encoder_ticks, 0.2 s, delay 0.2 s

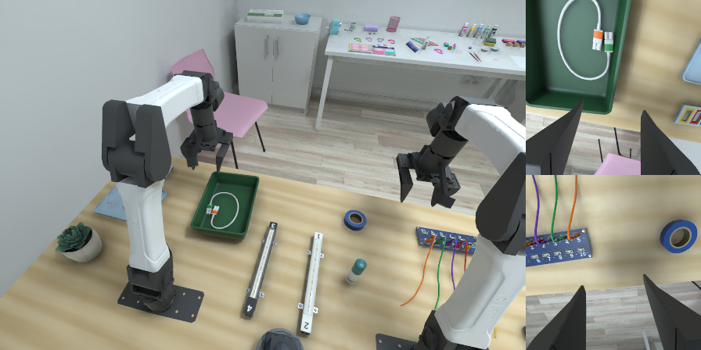R joints 1 22 77 78 89 -3, 398 -297 122, 4 1 -100, -5 100 1, 75. L joints 1 23 77 79 91 1, 396 296 117, 2 2 -100, 0 100 2, 75. Camera -82 17 646, 67 15 -73, 21 -98 0
2054,2299,2929,2935,3063,2019,75,2062,2311,2928,2942,3088,2060,75

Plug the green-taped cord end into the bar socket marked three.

2054,2299,2929,2935,3063,2019,75,2092,2289,2968,2914,3126,2099,28
